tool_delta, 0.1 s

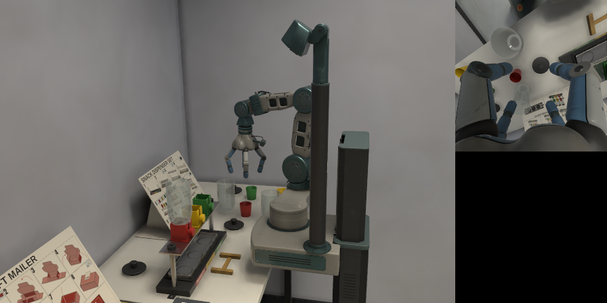R 52 594 1780, -3 100 1, -100 -3 0, 100, tips 0 -60 157, 60 0 157, 0 60 157, -59 0 157. Base. Camera 851, -1 28 96, 100 4 0

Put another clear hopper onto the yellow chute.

R498456518501500513500t500499500i500500500m500500500r499500500 B500500500
